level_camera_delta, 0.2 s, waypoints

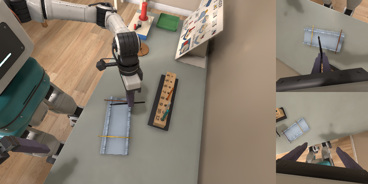R -266 424 5, 6 99 8, -67 10 -73, 128. L 4 538 252, 6 97 -25, -28 26 93, 6. Base. Camera 678, 6 87 49, 100 -7 0

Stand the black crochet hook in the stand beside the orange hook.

R500500500 L518472509489488509494 B500500500
